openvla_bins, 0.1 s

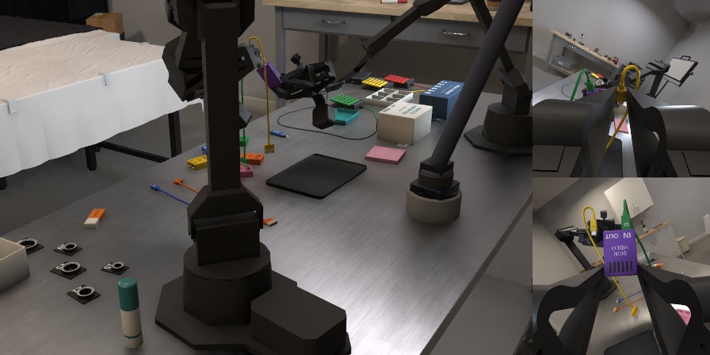R 25 -199 1327, -66 18 -73, -70 22 68, 34. L -23 -237 1226, 58 -38 72, 71 -20 -68, 10. Camera 535, -1 -92 -39

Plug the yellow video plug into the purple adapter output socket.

128 128 128 128 128 128 93 131 127 132 127 128 127 0
